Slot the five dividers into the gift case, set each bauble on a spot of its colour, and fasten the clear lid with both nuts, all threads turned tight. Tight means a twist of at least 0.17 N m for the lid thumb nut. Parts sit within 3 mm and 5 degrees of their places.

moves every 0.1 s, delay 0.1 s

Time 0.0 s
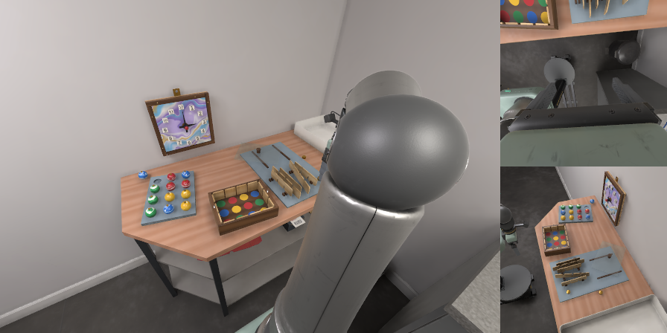C539 R568602364500600500588500547110e530526284

hold
R498504505
R495510512
R492517522
R490524530
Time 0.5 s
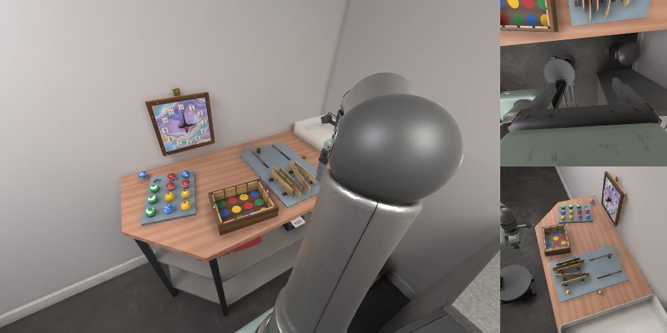C539 R565607371500600500588500547110e533527288

R487529535
R486530537
R486530538
R486531538500499500460
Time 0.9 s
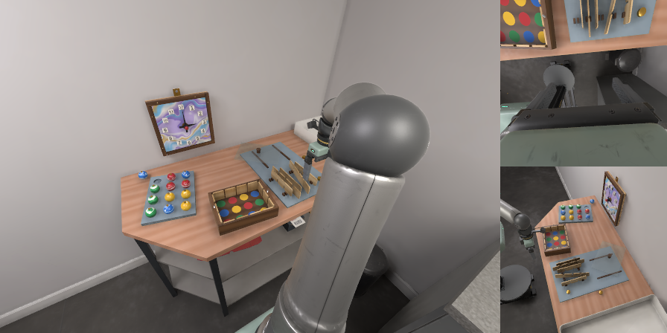C539 R560619386500600499588500547110e538533303

R486531538501499500460
R486531538501500500460
R486530538500500500460
R486531538500500500460
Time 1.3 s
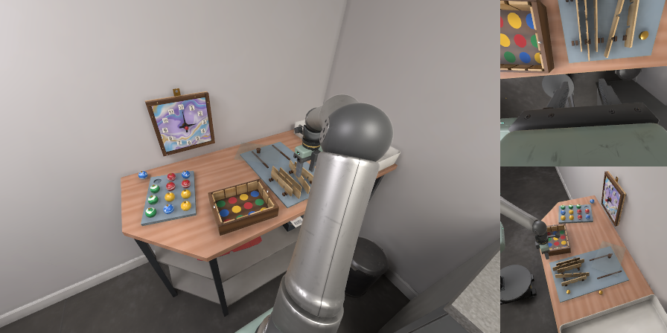C539 R553635405500600499588501547018e541542319

R486531538501500500484
R487531538
R487530537
R487530535
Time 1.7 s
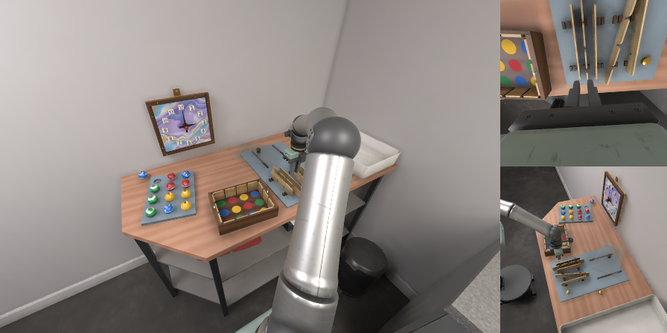C539 R548647419500600499588501547014e541556335

R489526529
R492521521
R496515512
R499511505
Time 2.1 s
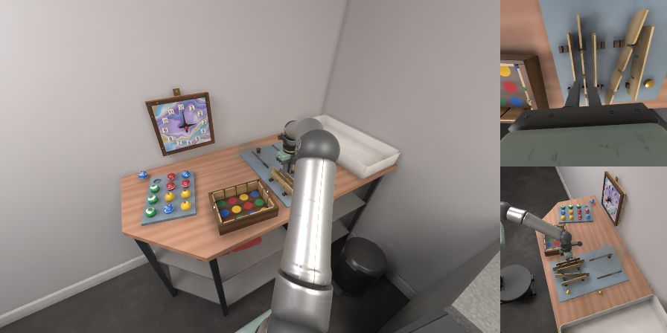C539 R545656429500600500588500547014e539566344

R500507501
hold
hold
hold
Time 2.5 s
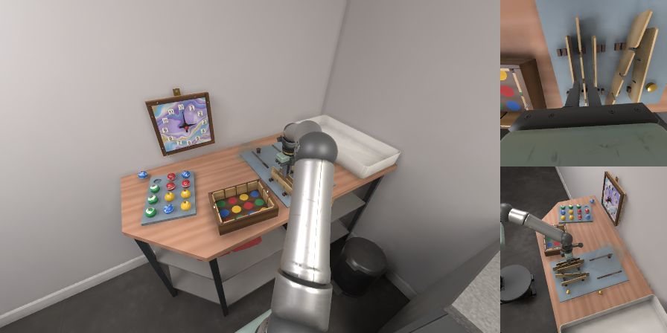C539 R544658429500600500588500547014e539567345

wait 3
R500510500
R500521499
R500524499e505509505
R500519500
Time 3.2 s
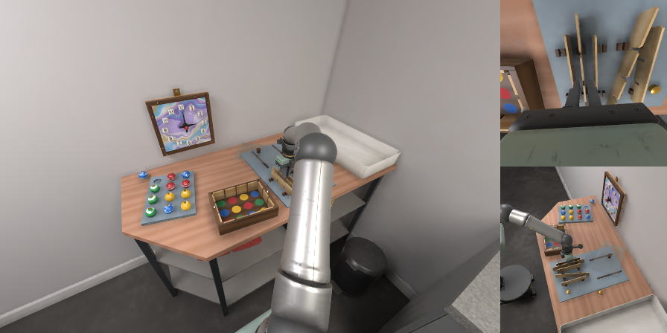C539 R544665429500600500588500547014e540570346

R500511500500499500500
hold
hold
R501500500500500500486
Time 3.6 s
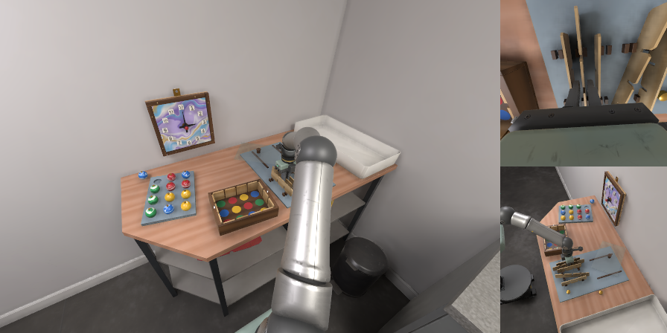C539 R544668429500600500588500548014e541571347

hold
hold
R500500500
hold
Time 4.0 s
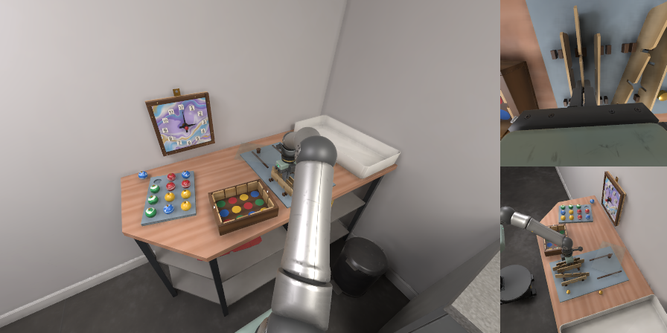C539 R545668429500600500588500548003e541571347

hold
R500489500
R500478500
R500470500
R498468498500499500500
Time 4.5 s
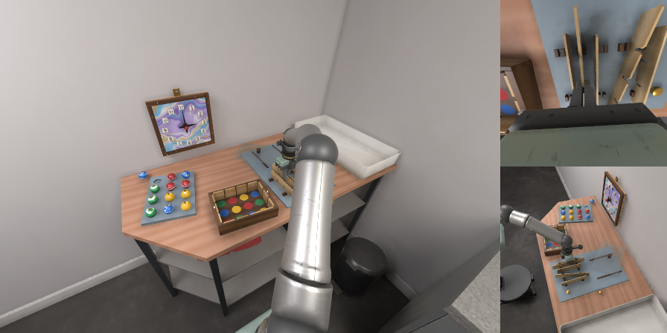C539 R545660429500600500588500548003e540568345

R493471494500495500500
R487478488500489500500
R482486484500485500500
R479491481500483500500
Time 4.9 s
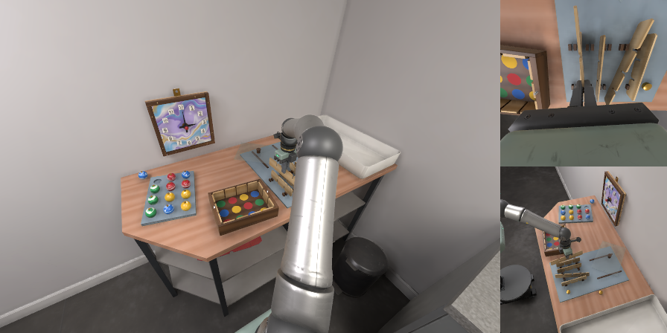C539 R538650423500600500578500563003e538559339

R478495481499482500500
R477496481499482500500
R477498481500482500500
R477499480500482500500
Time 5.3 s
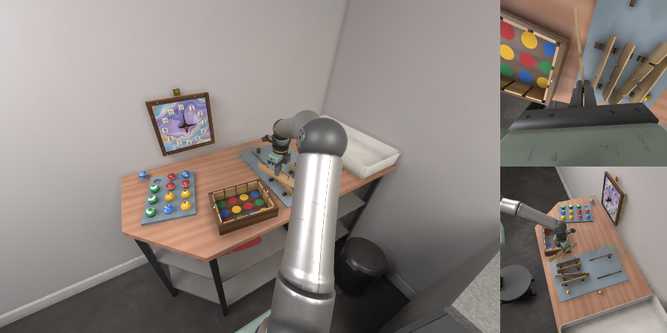C539 R528648415500600500557500582003e536552334

R478500480500481500500
R478500481500481500500
R478500480500482500500
R478500480499482500500
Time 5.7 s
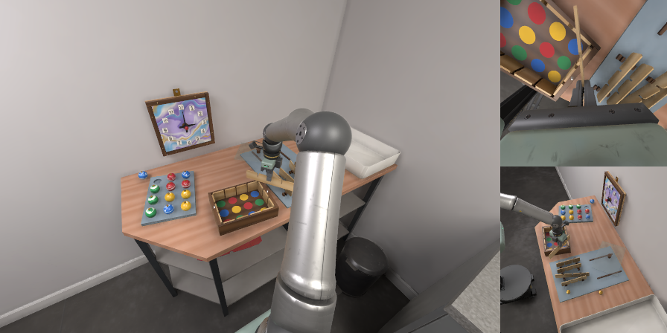C539 R518648406500600500532500595003e534547328

R478500481500482500500
R478500481500482500500
R477499480500482500500
R477500481499482500500
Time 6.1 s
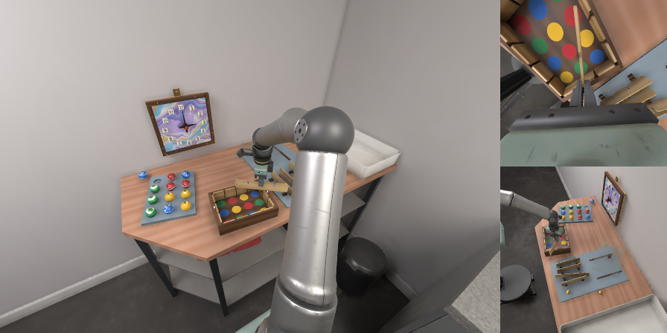C539 R509648398500600500507500600003e532543324

R478500481499482500500e500495493
R478501481500482501500
R478502480500482501500
R478503481500482500500
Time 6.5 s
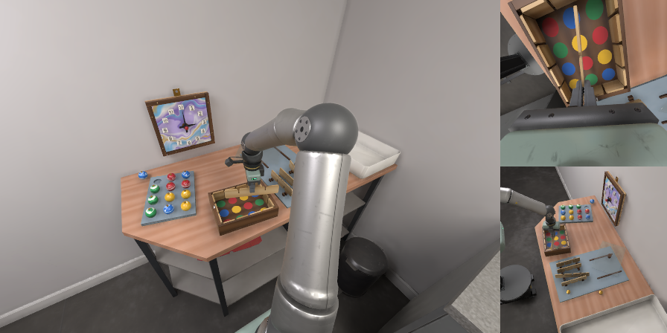C539 R498649389500600500476500597003e531541321

R482504484500486500500
R488506489500490500500
R493508495
R498509498499498500500
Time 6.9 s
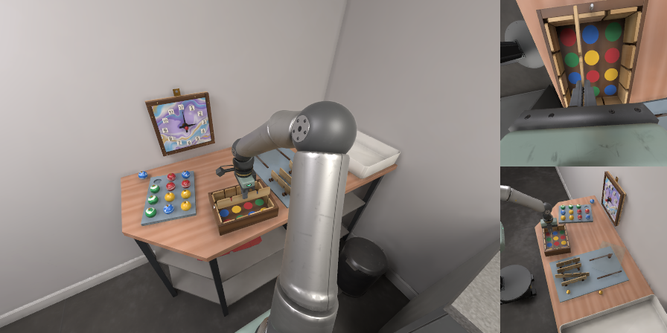C539 R494652385500600500464500593003e530540320

R500506500
hold
R500500500
hold
hold
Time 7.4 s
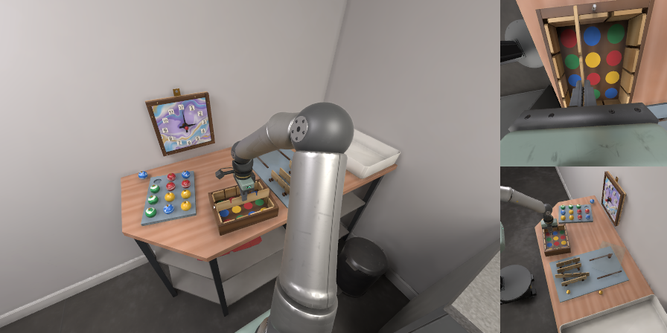C539 R494653385500600499463501593003e530541321

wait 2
R501507500
R501515499
R500523499
R500527500501500500500
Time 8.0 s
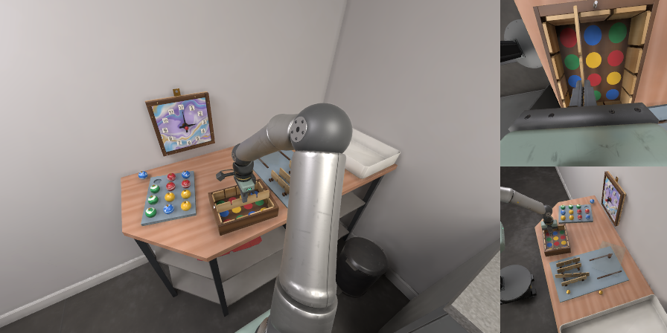C539 R494659385500600499463501593003e530543324

R500525500
R500520500
R500511500
hold
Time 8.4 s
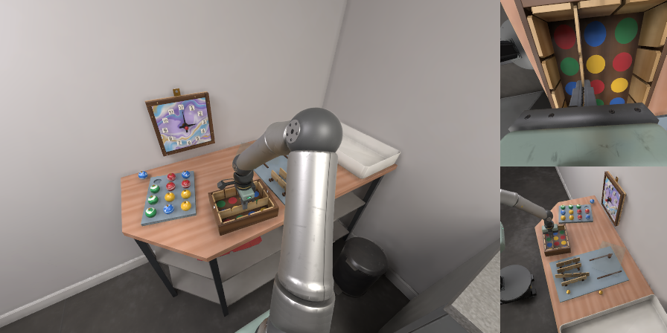C539 R494667385500600500463500593003e529547329

hold
R500500500500500500519
hold
hold
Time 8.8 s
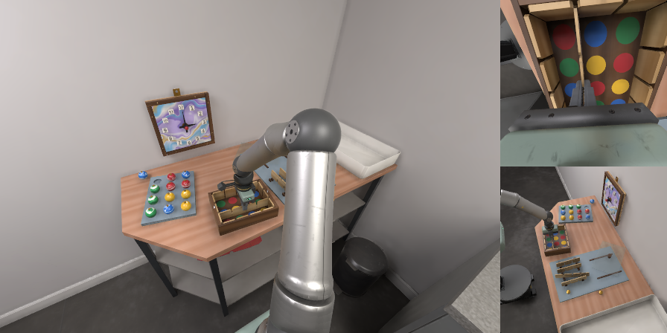C539 R494667385500600500463500593022e529547329

hold
R500498500
R500490500
R501480501
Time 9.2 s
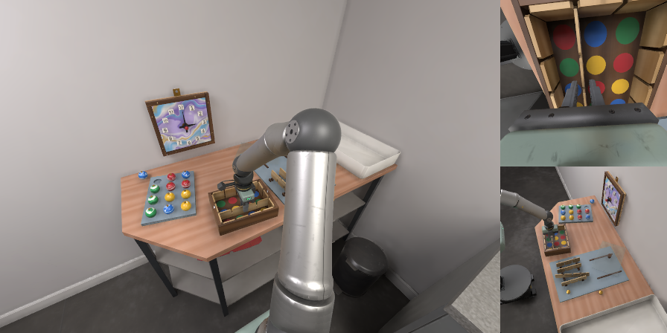C539 R494664385500600500463500593022e529546328

R504477502499503501500
R508480503499506502500
R515485507498510505500
R521489510498515507500
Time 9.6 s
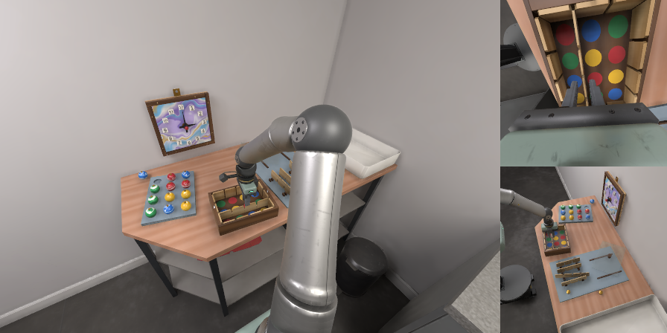C539 R499656387494600499475500597022e533543323

R525494512498517507500
R524497512499517507500
R524498513500517508500
R525498512500517508500
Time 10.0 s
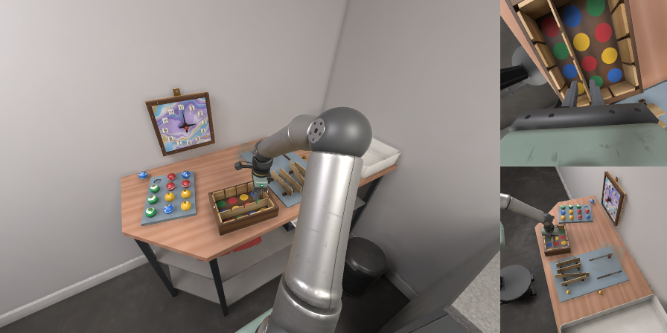C539 R508655392484599500498500600022e541544322

R525499512500517508500
R524500513501517508500
R524500513502517507500
R524499513502517507500
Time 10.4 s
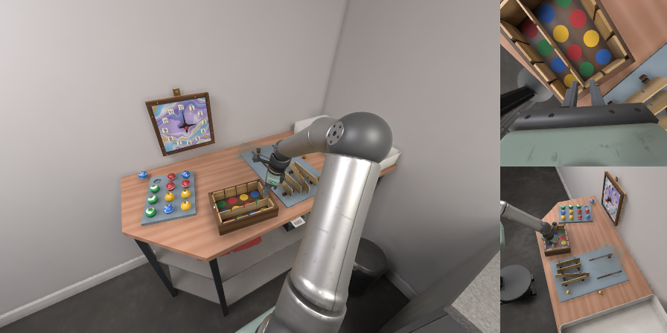C539 R520654398473596508527500596022e549545321

R525499514502517508500
R526500514503517508500
R525499514504517507500
R525499514504517506500
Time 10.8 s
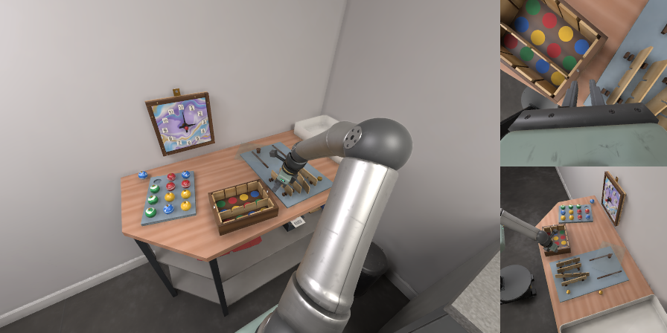C539 R530654403466592519549500587022e556547319

R526500514504517506500
R526500514504517506500
R526499514505516506500
R526498515506517505500
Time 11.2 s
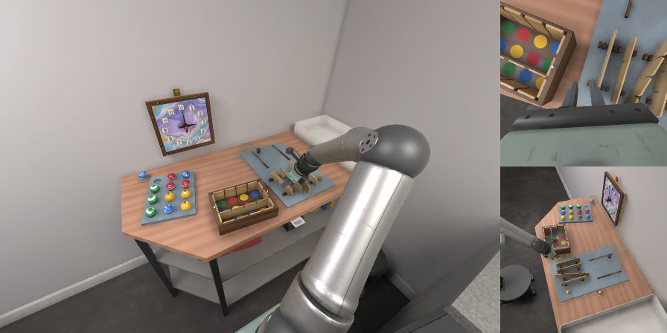C539 R542654410464587534569500572022e563550316

R527499515506517505500
R526499515506517505500
R527500515507517505500
R527500514507517504500
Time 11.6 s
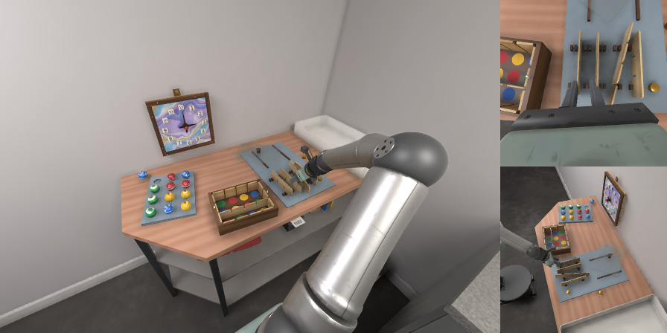C539 R554653416469580551586500552022e569552314

R529502514507517503500
R527503514507516502500
R523507511506514502500
R518511508505511502500
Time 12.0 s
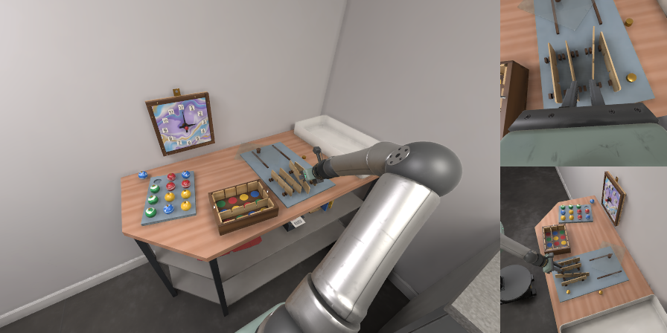C539 R566656422481573565596500528022e575556313

R509512505503506501500
R503510502
R499506500
hold
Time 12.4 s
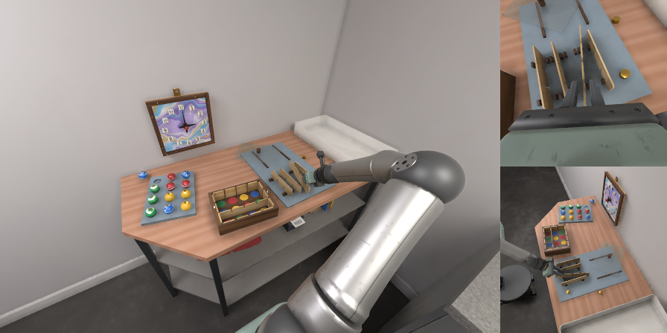C539 R568659423483572567597500524022e579560313

hold
hold
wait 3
R500510500
R500519500
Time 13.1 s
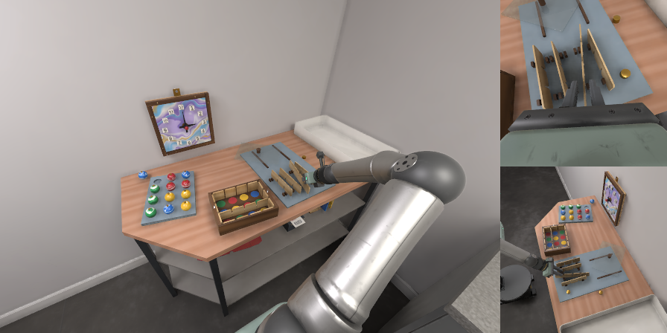C539 R568662423483572567597500524022e580561314

R500521500
R500517500
R500510500
R500504500
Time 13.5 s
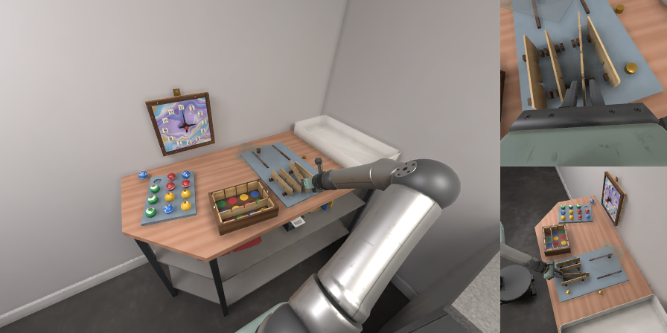C539 R568668423483572567597500525022e583567315

hold
R500500500500500500478
hold
hold
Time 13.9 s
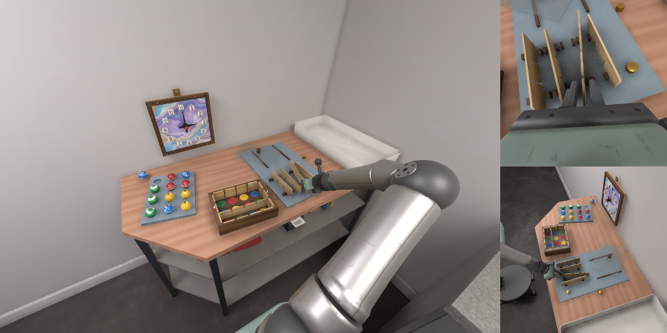C539 R568668423483572567597500525003e583567316

hold
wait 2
R500489500
R500476500
R500464500
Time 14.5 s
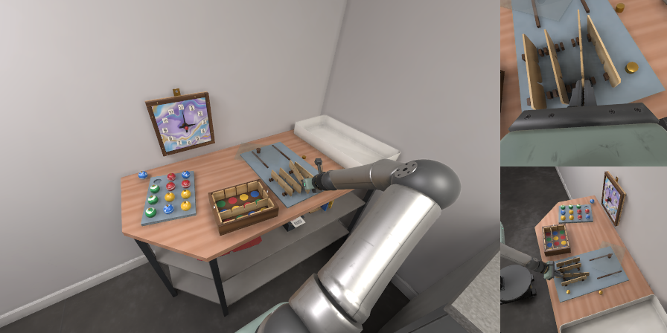C539 R568663423483572567597500525003e581563314

R499459503500502500500
R496464510499506500500
R494474517498511499500
R492485524497515499500
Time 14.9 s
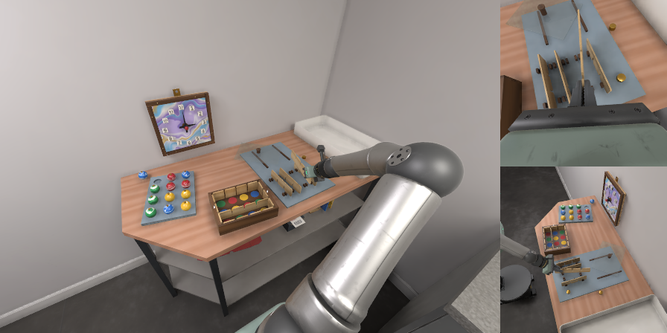C539 R567649426487573567598501518003e567551315

R491493527497518500500
R491498528497519500500
R491500528497519499500e440505532
R491500528497519500500e440512531
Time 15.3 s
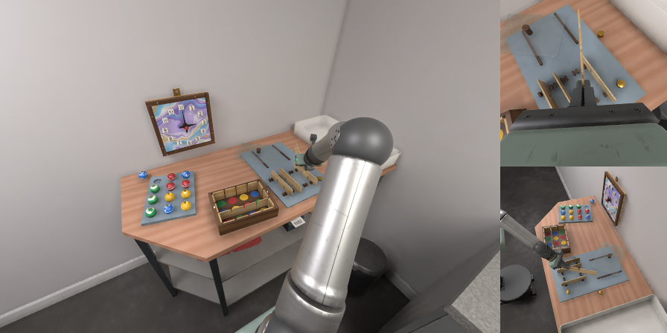C539 R563646438505576565600501492003e541550329

R492501527497519500500
R490501527498519500500
R489501527498519500500
R490501527497518500500
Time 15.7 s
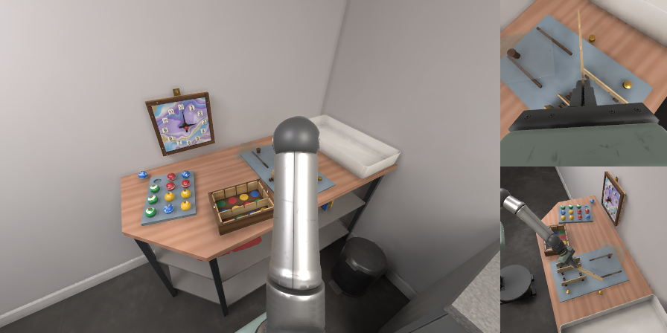C539 R559646450522579558593501464003e516560342

R490501527497518501500
R490503527498519501500
R490506526498518501500
R491515522498516501500
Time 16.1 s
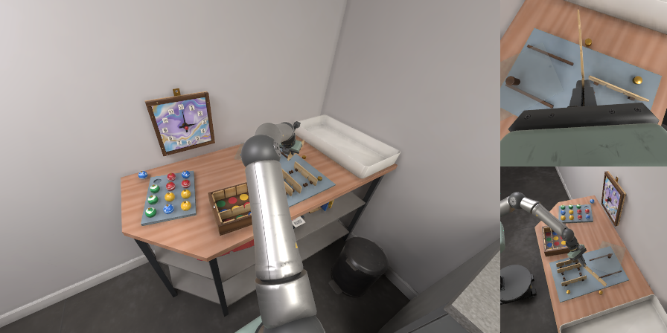C539 R554647463537582544577500437003e505580353

R494522518499513502500
R496524511500508501500
R498521505
R499511501
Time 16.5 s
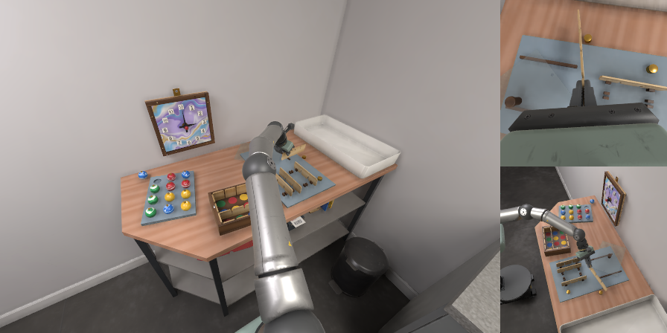C539 R552656468541583538568500427003e507595359

R500504500
R500500500
hold
R501501500
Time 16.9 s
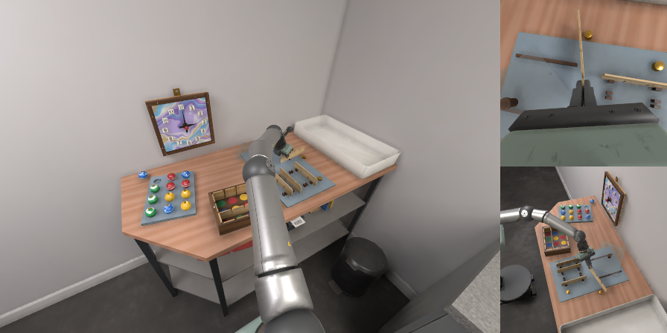C539 R552658468541583538568500427003e507595359

R500505500
R500510499
R502509497
R504505495
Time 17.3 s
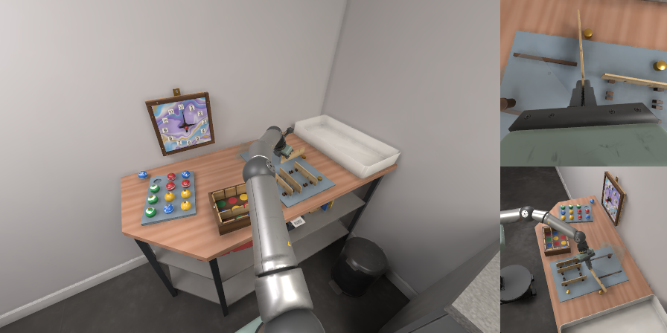C539 R552661468541583538568500427003e506596359

R506502494500501500500
R507501493500502500500
R508500492500505500500
R507499492500508500500
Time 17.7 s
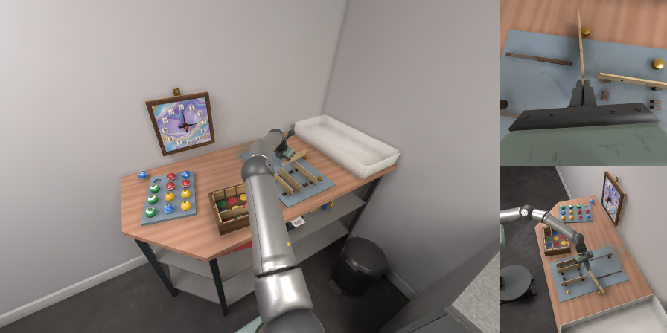C539 R555662465542583537565500424003e505594358

R505500496500511500500
R503500499500512500500
R501500500500508500500
hold
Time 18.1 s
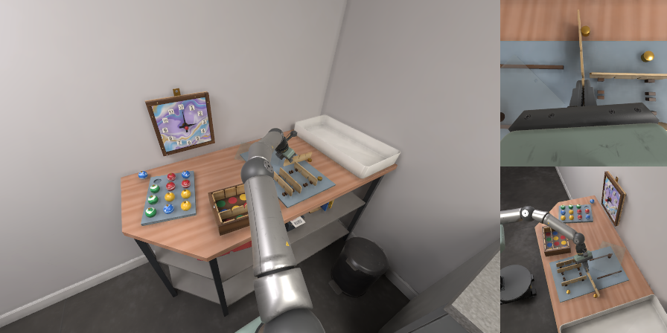C539 R556662463547583530553500415003e506598359

R500500500
hold
R500498500
R498489503
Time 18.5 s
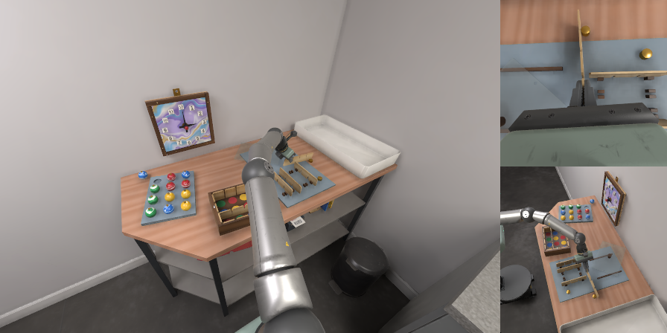C539 R556661463547583530553500415003e506598359

R497480506
R495475507
R492474507500499500500
R485476506500497500500
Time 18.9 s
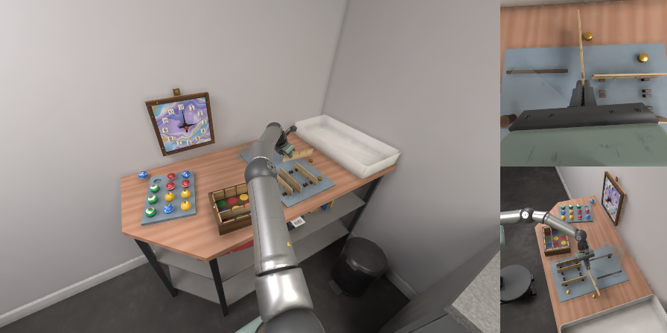C539 R554651466547583530554500416003e509598360

R478481503500495500500
R468487497500491499500
R458492491500488499500
R451496487500486500500
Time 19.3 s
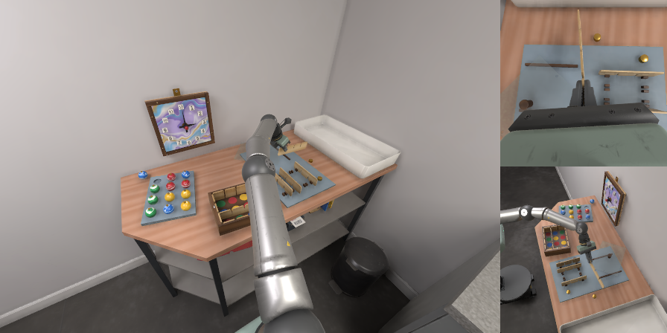C539 R543646466544583535562500422003e499588355

R449499486500485500500e461471476
R448500485500484500500
R447500485500485500500
R448500485500485500500
